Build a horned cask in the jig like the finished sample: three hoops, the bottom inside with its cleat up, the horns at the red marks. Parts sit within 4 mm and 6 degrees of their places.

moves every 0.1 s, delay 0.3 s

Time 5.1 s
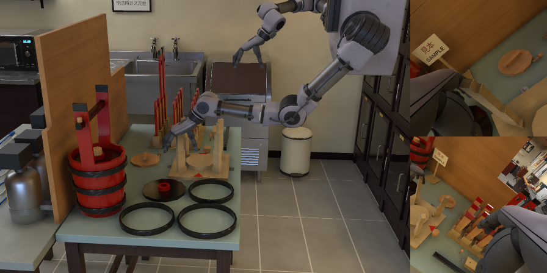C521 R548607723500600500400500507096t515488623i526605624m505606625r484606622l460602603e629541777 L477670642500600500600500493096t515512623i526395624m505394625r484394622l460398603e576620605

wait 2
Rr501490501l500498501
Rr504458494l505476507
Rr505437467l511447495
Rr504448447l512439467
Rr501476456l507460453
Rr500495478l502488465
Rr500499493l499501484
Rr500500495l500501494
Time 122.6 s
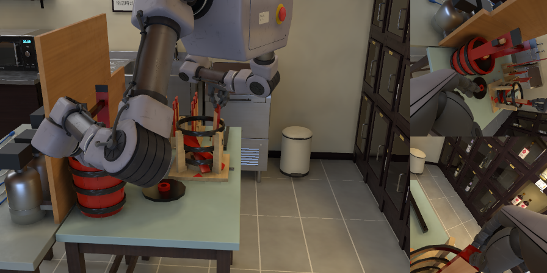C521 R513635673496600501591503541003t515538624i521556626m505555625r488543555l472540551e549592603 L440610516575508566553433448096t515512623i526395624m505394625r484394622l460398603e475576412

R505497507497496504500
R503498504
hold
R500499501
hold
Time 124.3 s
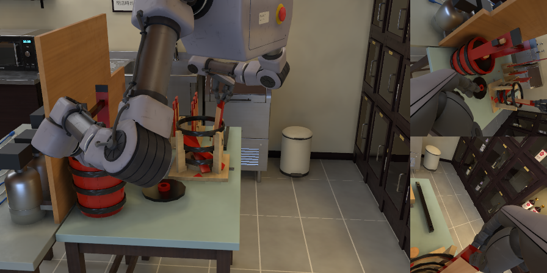C521 R516632678491600496586510549003t515538624i521556626m505555626r488543555l472540551e558587610 L440610516575508566553433448096t515512623i526395624m505394625r484394622l460398603e475576412

R499507500
R499503500501500498500
R500501500501500498500
R499501499501500498500
R500505500
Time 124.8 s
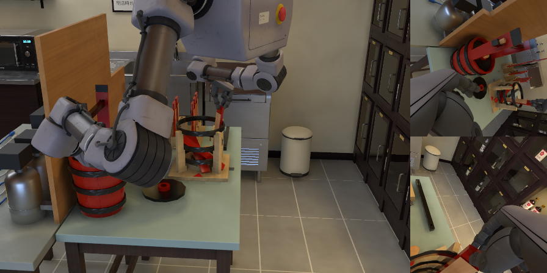C521 R516638678492600496587509549003t515538624i521556626m505555626r488543555l472540551e555589608 L440610516575509566553433448096t515512623i526395624m505394625r484394622l460398603e475576412

R499509500
R499513500500500501500
R499516499499500502500t506537480i498477489l500501500
R499515499
R499512500
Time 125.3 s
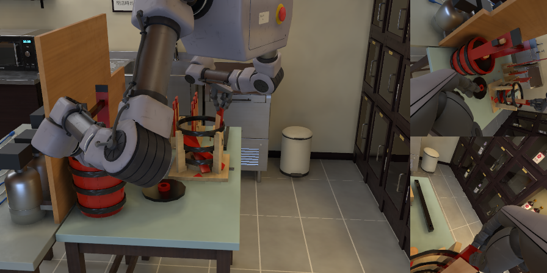C521 R516640678495600498587506549003t515538624i521556626m505555626r488543555l472540551e553590606 L440610516575508566553433448096t515512623i526395624m505394625r484394622l460398603e475576412

R499506500
hold
hold
R501501500t504529486i499483492m500485492
R502501500t501511497i500494498m500495498
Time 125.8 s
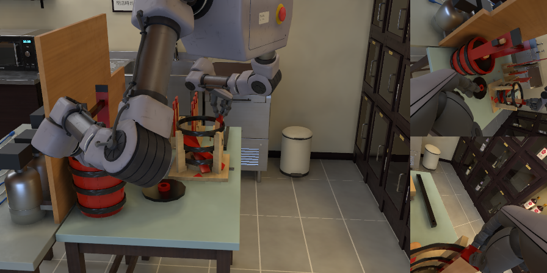C521 R515647678493600497587507549003t515538624i521555626m505555625r488543555l472540551e551591605 L440610516575508566553433448096t515512623i526395624m505394625r484394622l460398603e475576412

R502501501t500499500i500501500m500501500
R502501501
R502500500i500501500m500501500
R502498500t500500499i500501500m500501500
R502489501t500499499i500503500m500503500
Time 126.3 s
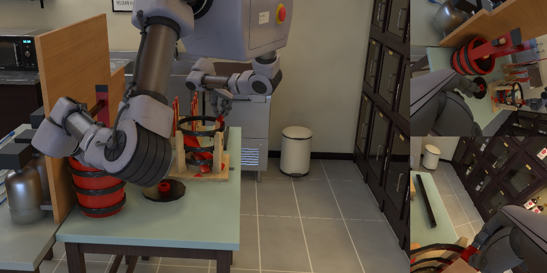C521 R516647678493600497587507549006t515535625i521557626m505556626r488543555l472540551e551591605 L440610516575508566553433448096t515512623i526395624m505394625r484394622l460398603e475576412

R502479501t500496499i501506500m500506500r500499503l500499502
R500474501500499500500t501492500i501509500m500509500r500497506l501498505
R495475499501496500500t500490501i501510500m500510500r500497507l501497505
R480481495502490499500t500490501i501511500m500511500r500498506l500498506
R464488490504484499500t500490500i501511500m500511500r500500505
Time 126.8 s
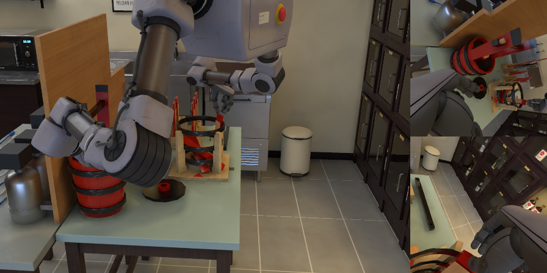C521 R516641678493600497587507550014t515532624i522561626m505561626r488542557l472540552e554590606 L440610516575508566553433448096t515512623i526395624m505394625r484394622l460398603e475576412

R453493488506480500500t500489500i501511500m500511500l500500503
R451496487506479500500
R452498487506479500500r500500501
R451500487507479501500
R451501486507479501500
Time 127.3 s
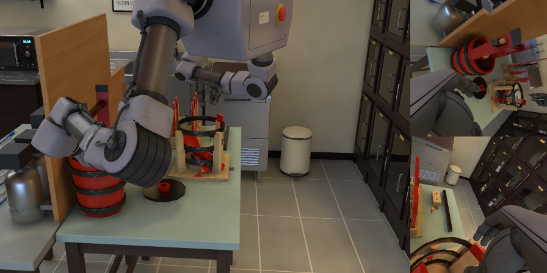C521 R500633674494600502571502571046t515516625i523578626m505578626r489540565l473537559e547594601 L440610516575508566553433448096t515512623i526395624m505394625r484394622l460398603e475576412

R452502487506479502500
R453503488506480503500
R455505488506480503500
R462507489504483503500
R472508492503487503500
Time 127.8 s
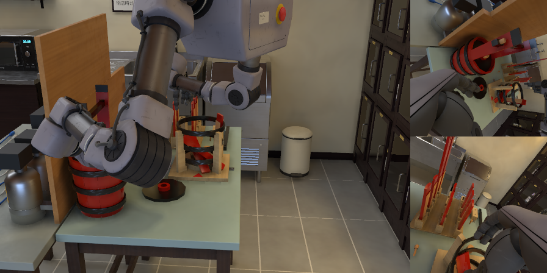C521 R473633667490599511537493592052t515513625i523580626m505580626r489540566l473537559e531598586 L440610516575508566553433448096t515512623i526395624m505394625r484394622l460398603e475576412

R485505496502493502500
R496503499
hold
R500500500500500501500
B500500499
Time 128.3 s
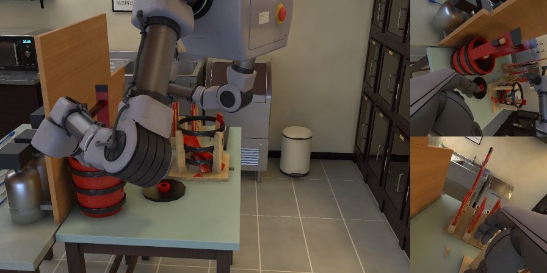C521 R458636662484598514515488598052t515513625i523580626m505580626r489540566l473537559e525598578 L440610516575508566553433448096t515512623i526395624m505394625r484394622l460398603e475576412

B497502489
B492506472
B488510456
B486511448
B487511450
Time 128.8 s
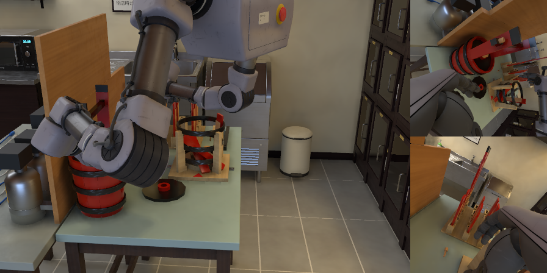C521 R462635663483598515518488598052t515513625i523580626m505580626r489540566l473537559e526598578 L441610517576508564552433447096t515512623i526395624m505394625r484394622l460398603e474576412

B489509460
B494505479
hold
hold
hold
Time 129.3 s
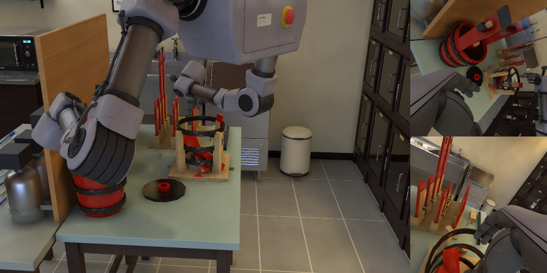C521 R490636662486598517534489593052t515513625i523580626m505580626r489540566l473537559e539598568 L445610522586508550542433439096t515512623i526395624m505394625r484394622l460398603e460576414

hold
hold
R500502500 L500503500
R500509500e500509500 L500509500e500509500
R500517500e500518500 L500517500e499517499
R500524500e500522500 L500523500e501523501
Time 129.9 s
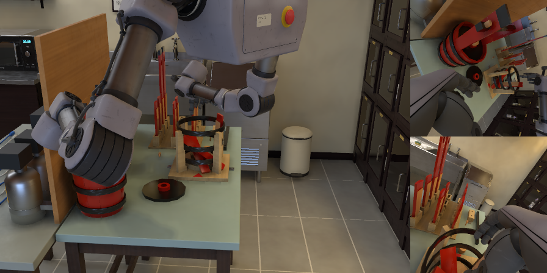C521 R490636662486598517534489593052t515513625i523580626m505580626r489540566l473537559e540598567 L445610522586508550542433439096t515512623i526395624m505394625r484394622l460398603e459576414

R500525500e500521500 L500525500e503524502
R501524500e501521500 L500524500e502523502
R500521500e500520500 L500520500e500520500
R500520500e500520500 L500520500e500520500
R500516500e500520500 L500516500e497517498
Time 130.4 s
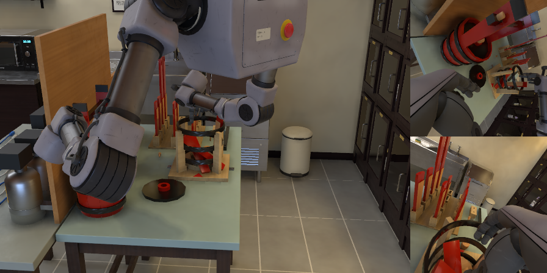C521 R490646662486598517534489593052t515513625i523580626m505580626r489540566l473537559e540607567 L445620522586508550542433439096t515512623i526395624m505394625r484394622l460398603e460586414

R500508500e500515500 L500509500e495510496
hold
hold
hold
hold
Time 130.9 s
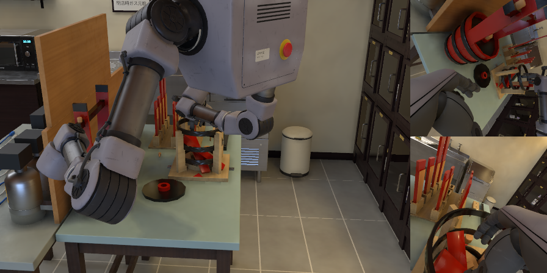C521 R491655662486598517534489593052t515513625i523580626m505580626r489540566l473537559e540617567 L445629522586508550542433439096t515512623i526395624m505394625r484394622l460398603e459595414

R494498499502498502500
R488495498503496504500
R486496498503496505500
R487499499503497505500
R492501499
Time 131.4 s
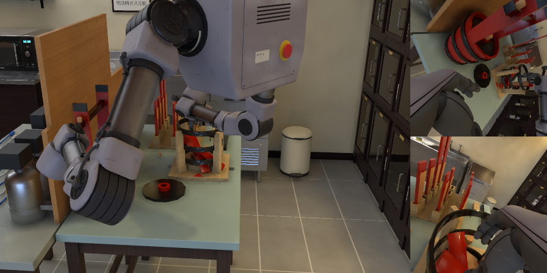C521 R489654662485597518533488594052t515513625i523580626m505580626r489540566l473537559e540617567 L445629522586508550542433439096t515512623i526395624m505394625r484394622l460398603e459595414

hold
hold
hold
R500510500501499500500
R500520500
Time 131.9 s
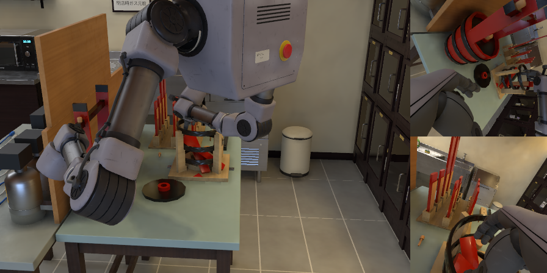C521 R484653662478595521530486594052t515513625i523580626m505580626r489540566l473537559e539617565 L445629522586508550542433439096t515512623i526395624m505394625r484394622l460398603e459595414

R501523499
R501521499500500501500
R502519498
R502517498
R500515498
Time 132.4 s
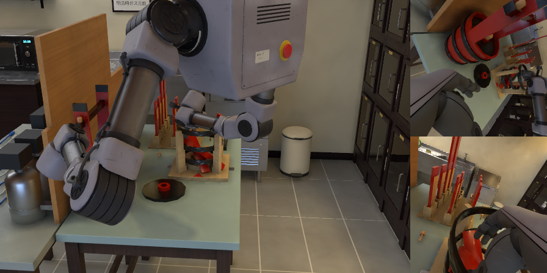C521 R484661662478595521529486595052t515513625i523580626m505580626r489540566l473537559e539618565 L445629522586508550542433439096t515512623i526395624m505394625r484394622l460398603e459595414

R499513499
R498510500
R498508500
R499505501t501499500
hold
